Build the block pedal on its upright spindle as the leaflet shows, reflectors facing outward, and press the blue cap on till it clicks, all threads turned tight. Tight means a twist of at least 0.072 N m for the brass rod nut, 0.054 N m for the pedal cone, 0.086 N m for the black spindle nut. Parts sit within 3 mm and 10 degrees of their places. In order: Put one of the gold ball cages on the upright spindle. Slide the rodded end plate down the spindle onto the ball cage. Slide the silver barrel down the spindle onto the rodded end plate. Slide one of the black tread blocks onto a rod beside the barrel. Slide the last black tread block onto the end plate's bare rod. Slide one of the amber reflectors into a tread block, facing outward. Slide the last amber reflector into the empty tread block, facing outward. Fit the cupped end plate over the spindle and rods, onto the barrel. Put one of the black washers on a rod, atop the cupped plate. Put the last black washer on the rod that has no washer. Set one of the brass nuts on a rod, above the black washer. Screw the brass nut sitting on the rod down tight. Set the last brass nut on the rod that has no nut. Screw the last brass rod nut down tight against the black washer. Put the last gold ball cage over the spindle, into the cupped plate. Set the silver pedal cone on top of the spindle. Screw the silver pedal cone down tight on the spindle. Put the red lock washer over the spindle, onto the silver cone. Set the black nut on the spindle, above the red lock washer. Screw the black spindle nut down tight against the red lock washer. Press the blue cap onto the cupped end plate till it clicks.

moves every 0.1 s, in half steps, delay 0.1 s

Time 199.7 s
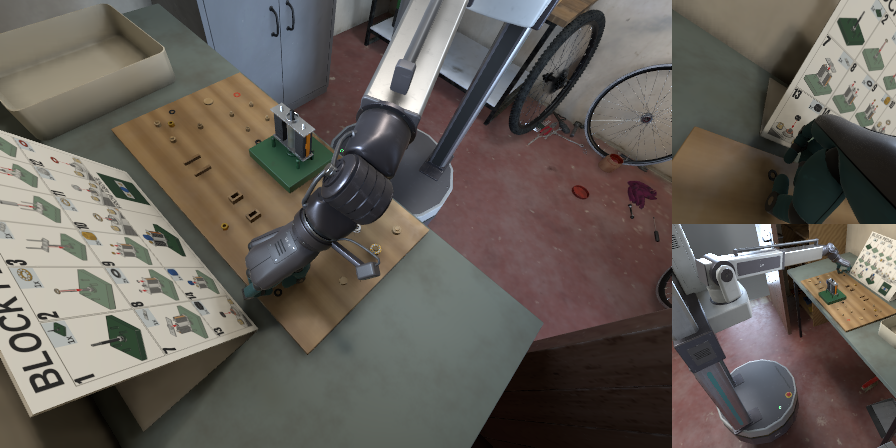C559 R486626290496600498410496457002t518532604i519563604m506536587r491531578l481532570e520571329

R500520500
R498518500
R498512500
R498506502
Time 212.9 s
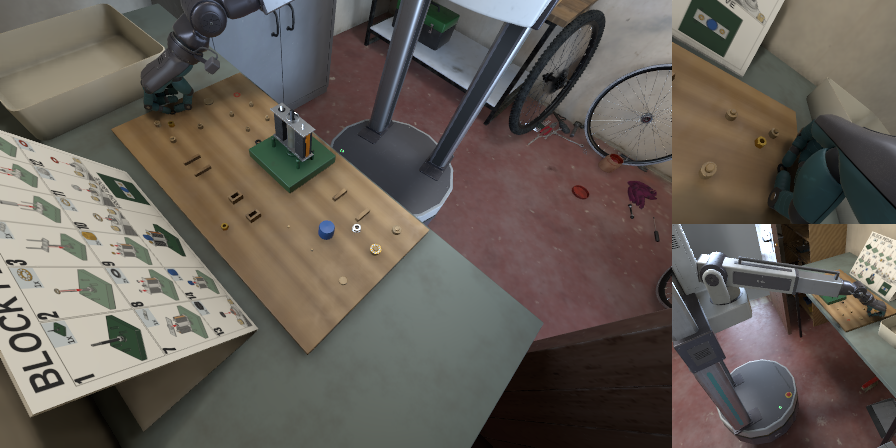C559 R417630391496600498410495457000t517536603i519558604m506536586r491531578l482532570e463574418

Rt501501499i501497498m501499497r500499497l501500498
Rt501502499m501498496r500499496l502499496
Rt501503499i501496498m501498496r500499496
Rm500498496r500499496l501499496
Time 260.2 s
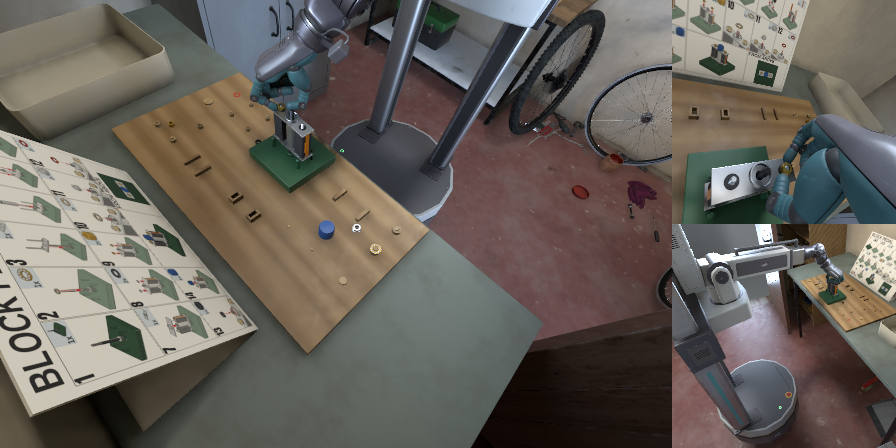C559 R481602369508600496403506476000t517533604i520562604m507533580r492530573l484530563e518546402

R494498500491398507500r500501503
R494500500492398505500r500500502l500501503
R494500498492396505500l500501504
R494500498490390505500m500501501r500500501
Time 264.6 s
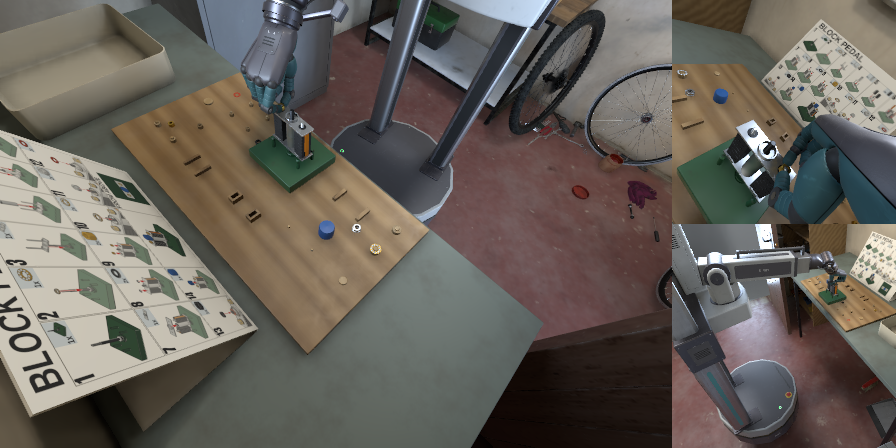C559 R481602369508600496441501419000t517536604i519558604m507533580r492530573l483531563e510547411

R502498498506602496500t501508495m500499496r500499496l501500496
R502498498508604497500t501505497i501496497m500499498r500500498l500500498
R500498498508608497500t500501499i500499499m500500501r500500501l500500502
R500498498508602497500t500499500i500501500m500501503r500501503
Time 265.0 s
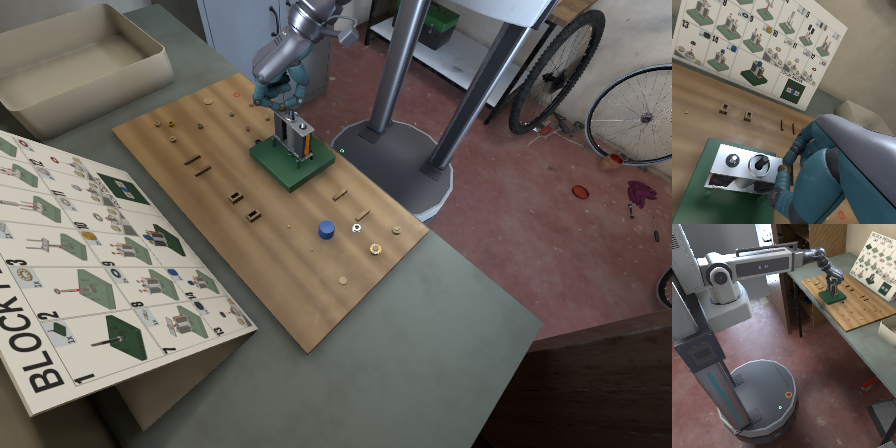C559 R482602369508600494402507481000t517537604i519559604m507532576r492529569l484531560e519546398

R500496498506562500500t500499500
R498498500504524500500t500498500
R498500500502504500500i500501500
Rt500496501i499503500
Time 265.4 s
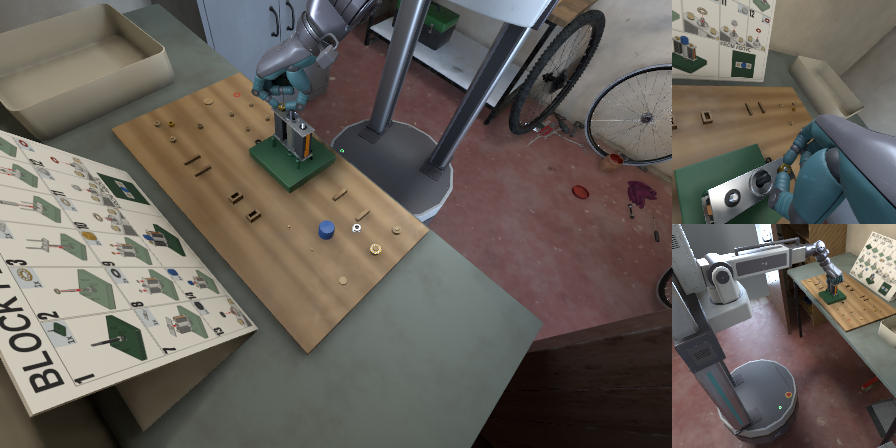C559 R482601369507600494402508519000t517535604i519560604m507533579r492530572l484531562e520546390

Rt500497500i499503501
Rt500498500
Rm500500501l500501501
R498500500500498500500t500501500i500499500m499503508r499501506l498502508
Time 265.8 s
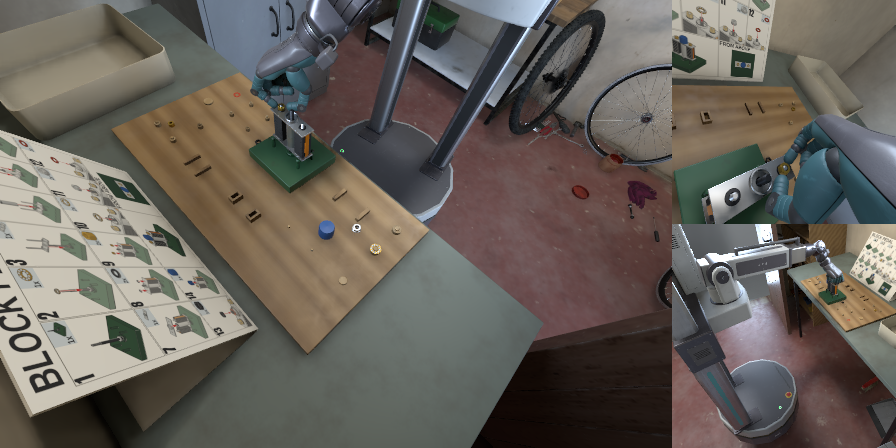C559 R482601369506600495402507519001t517532604i518563605m507533579r492530572l484531562e520546390

R498500500498468502500m499501503r499501503l499501505
R496502500496430504500m500501503r499501503
R496502502494408504500m500501503r500501502l500501502
R496500502492400505500i500499500l500501503
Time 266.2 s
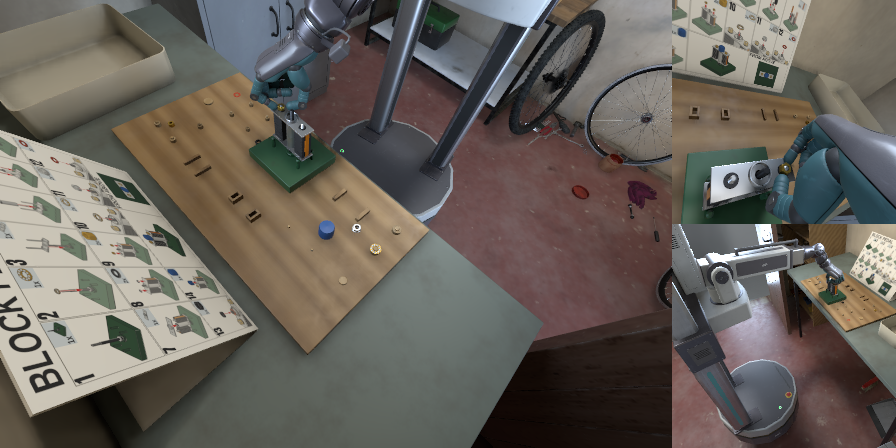C559 R481601369507600496403506477001t517533605i518562605m507535584r491531577l482532568e519546400

R496500500492402505500t500504500r500500501
R494498500491404507500t500505500l500500502
R494498498492428505500
R496498500494462502500
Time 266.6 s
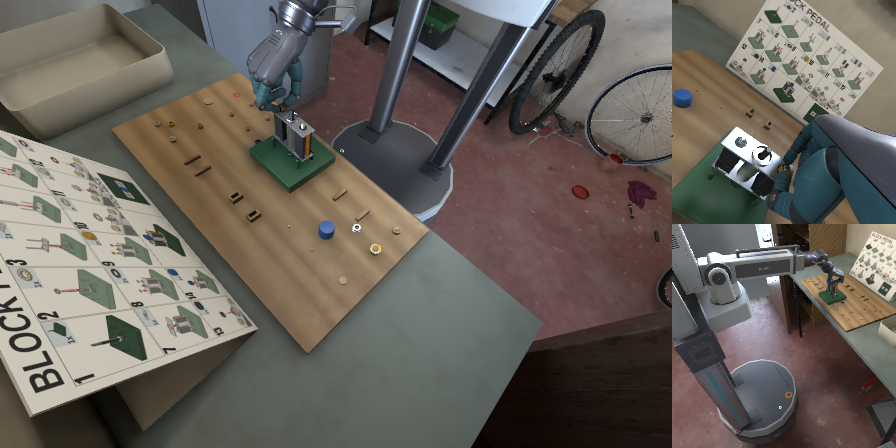C559 R481601368506600495437500423000t517536605i518562605m506536587r491531579l482532570e510547412

R498502500500516498500t501499498i501497498m500500499r500500499
R500502500504566494500t501502497i501494497m500499497r500499496l501500498
R504500500506594494500t501505495i502491495m500498496l501499496
R502498500506604494500t501506497i501494497r500499497l501500497
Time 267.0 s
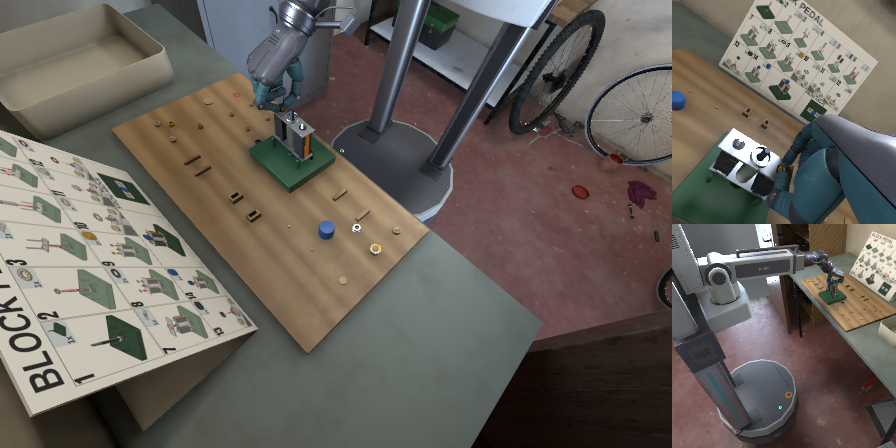C559 R481602369508600495414504449000t518536603i519559603m506535584r491531577l482532568e516547407

R500498498506606494500t500503499i500498499m500500499r500500501l500500501
R500498498506604496500t500499501i500502501m500501503r500501503
R500498498506576498500i500502501
R498498498504536500500t500498501i500502500m500501502l500500502
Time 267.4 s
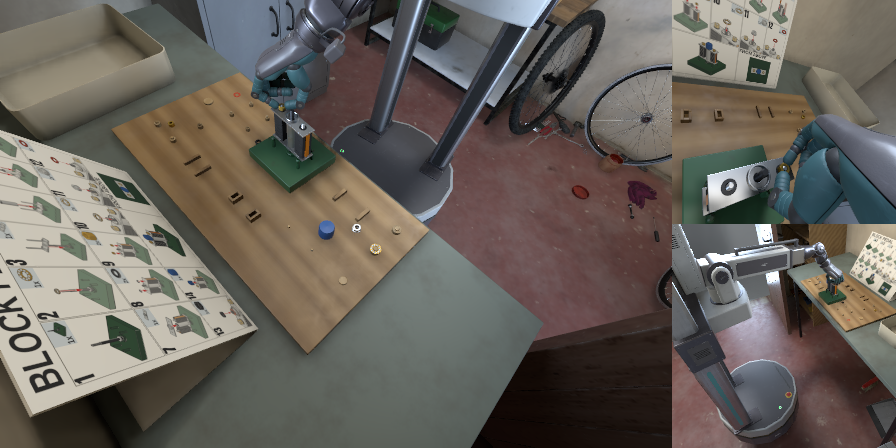C559 R482601369506600493401507515000t517535604i519561604m506535586r491531578l482532569e520546392

Rt500498501i499502500
Rt500498499
R498500500502498500500t500500499i499500500
R498502500500470500500t500500499r500500499
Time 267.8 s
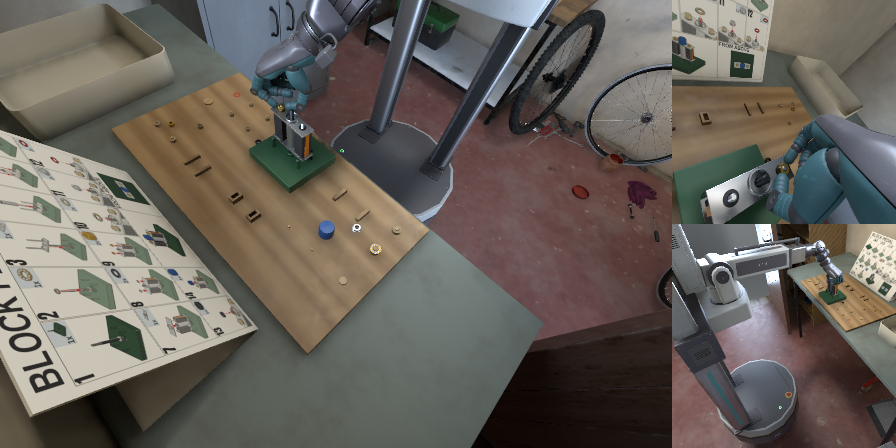C559 R482601369506600494402507518001t517533604i518562604m507536586r491532579l482532570e520546390

R498502498496432502500m500501501l500501501
R498500500494410504500
R496498502494404506500
R494500500492404505500
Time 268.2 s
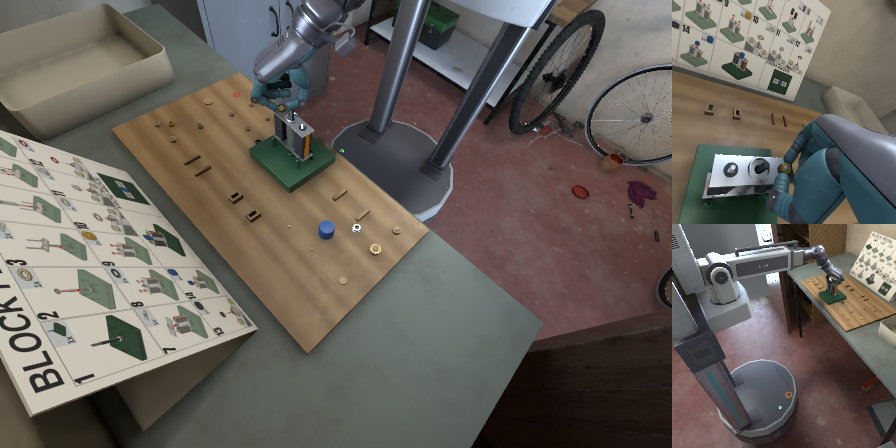C559 R482601369507600496408505461001t517534604i518562604m507536587r491532579l482532570e517546404

R494500500492404505500
R494500500492402505500
R494498498490404505500
R494498498492432503500
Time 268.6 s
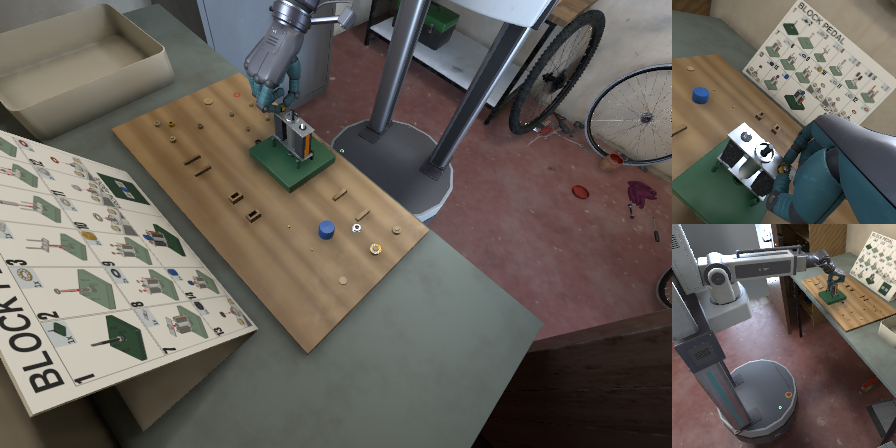C559 R481601368506600496454499411001t517534604i518562604m507536587r491532579l482532570e505548413

R496498498494468502500
hold
hold
R498502500500500498500
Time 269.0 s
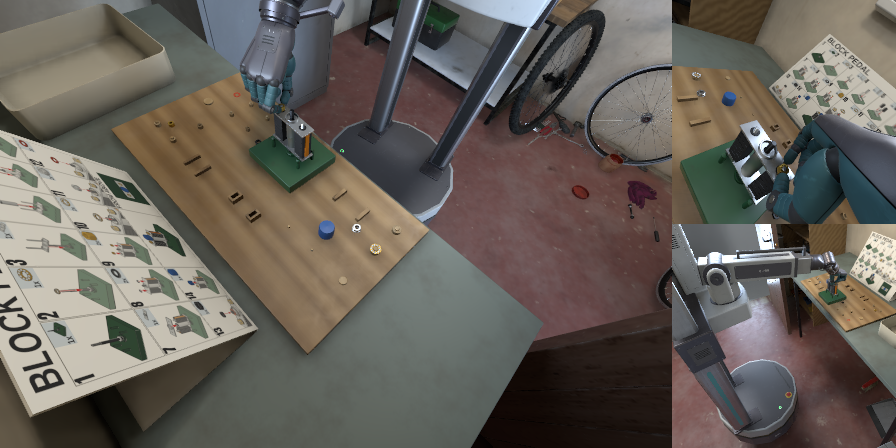C559 R481601368506600494467497406001t517534604i518562604m507536587r491532579l482532570e502548414

R498502500500498498500t500504500i500496499
Rt500505500i501496499
Ri501496499
Rt500500499i500499500
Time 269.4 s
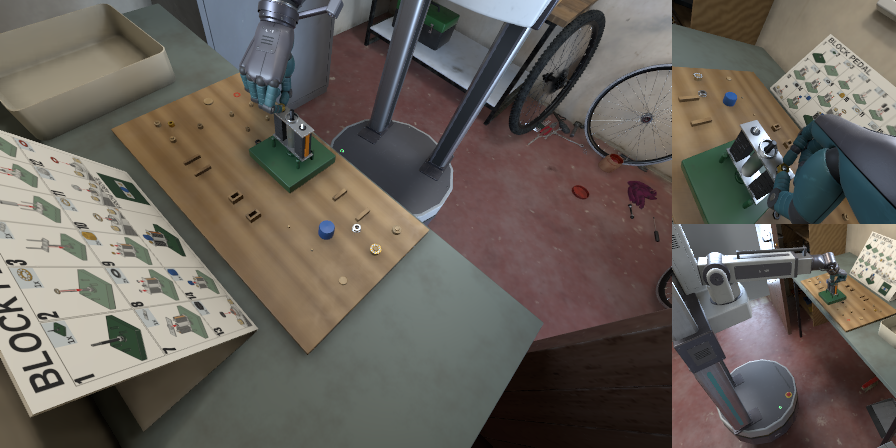C559 R481601368507600494468497405000t517536604i519560604m507536587r491532579l482532570e501548414

Rt501502498i501496498m500499498r500499497l501500498
Rt501506496i501493496m500498496r500499496l501499496
Rt501507496m500498496r500499496l502499496
Rt501509495i502492495m500498496r500499496l502499496
R500500500500504500500t502515491i503487491m500498496r500499496l501499496
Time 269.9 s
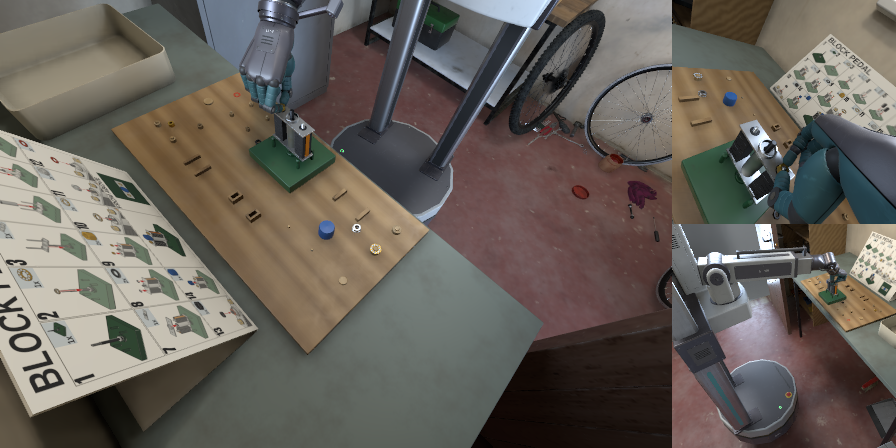C559 R481601368507600494468497405000t518536603i519559603m507535583r491531575l483531566e501548414

R500500500500508500500t502518488i503484489m500498496r500499496l501499496
R500502500500512498500t503520487i503484490m500499496r500499496l501499496
R498502500502522498500t503521486m500499496r500499496l501500496
R500502500504546498500t503521485m500499496r500499496
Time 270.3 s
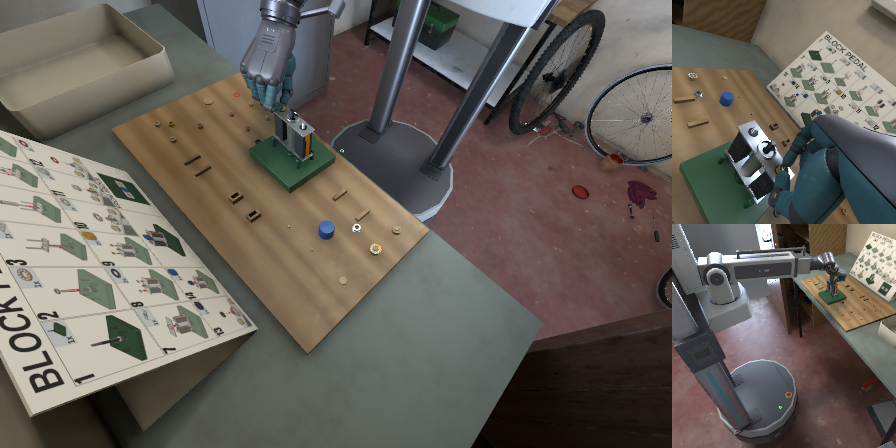C559 R481601369507600494461497408000t517537604i519557602m507533578r492530571l484530561e503548414

R502502500506570496500m500499496r500499496l500500498
R502502500506578496500m500499496r500499496l500500498
R500504498504574496500
R500504498504566496500t504521483m500500497r500500496l500501499
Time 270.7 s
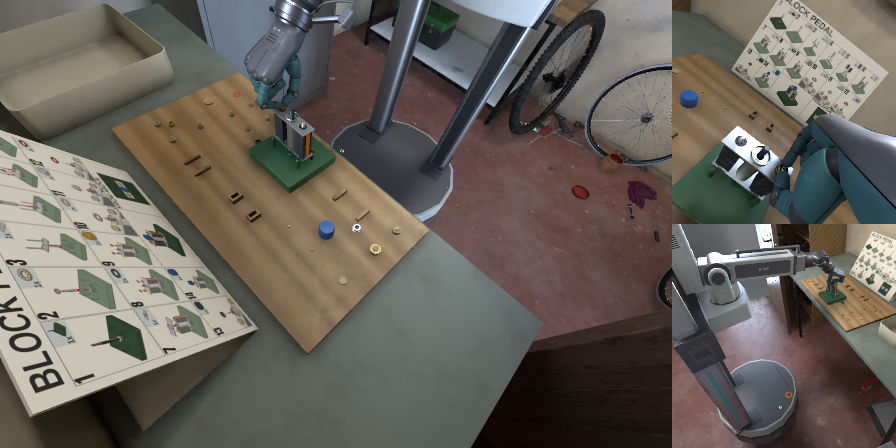C559 R481601369508600494423502436000t517537605i519557603m507532574r492528567l483530558e514547409

R500504498506558498500
R502504498506554498500
R502504498504552496500m500501498r500501497
R500504498504552496500
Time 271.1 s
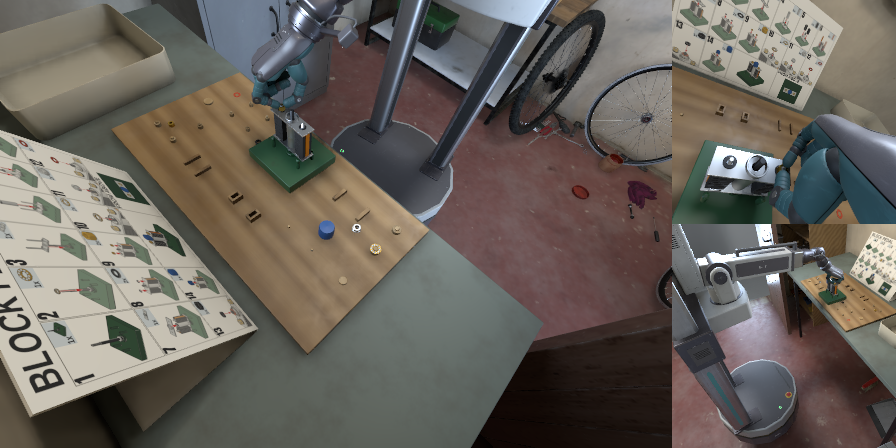C559 R481601369507600494404505474000t517537605i519557603m507532571r492528565l483531556e519546401

R500504498506552496500
R500504498506552496500
R500504498504546496500
R500504498504528498500
